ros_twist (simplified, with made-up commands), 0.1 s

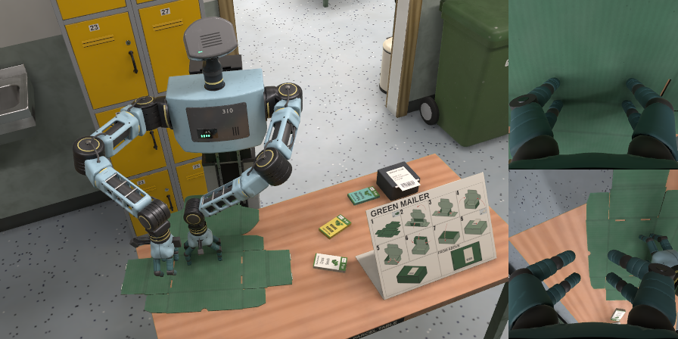R 528 -171 1007, 0 0 -100, -100 5 0, 41, tips 19 -30 121, 19 26 122, -19 26 122, -19 -26 122. L 337 -99 816, 0 0 -100, 7 -100 0, 91, tips 19 53 131, 19 -54 131, -19 -55 131, -19 53 131. Base. Camera 1525 137 2223, -76 -2 -65, 4 100 -8

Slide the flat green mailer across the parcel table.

right_twist: {linear: {x: 0.000, y: 0.000, z: 0.000}, angular: {x: 0.00, y: 0.00, z: 0.00}}
right_gripper: {position: 0.052}
right_thumb: {thumb_x: 0.000, thumb_y: 0.028, thumb_z: -0.016}
right_index: {index_x: 0.000, index_y: -0.025, index_z: -0.016}
right_middle: {middle_x: 0.000, middle_y: -0.025, middle_z: -0.017}
right_ring: {ring_x: 0.000, ring_y: 0.025, ring_z: -0.017}
left_twist: {linear: {x: 0.000, y: 0.000, z: 0.000}, angular: {x: 0.00, y: 0.00, z: 0.00}}
left_gripper: {position: 0.076}
left_thumb: {thumb_x: 0.000, thumb_y: 0.000, thumb_z: 0.000}
left_index: {index_x: 0.000, index_y: 0.000, index_z: 0.000}
left_middle: {middle_x: 0.000, middle_y: 0.000, middle_z: 0.000}
left_ring: {ring_x: 0.000, ring_y: 0.000, ring_z: 0.000}
cmd_vel: {linear: {x: 0.000, y: 0.000}, angular: {z: 0.00}}
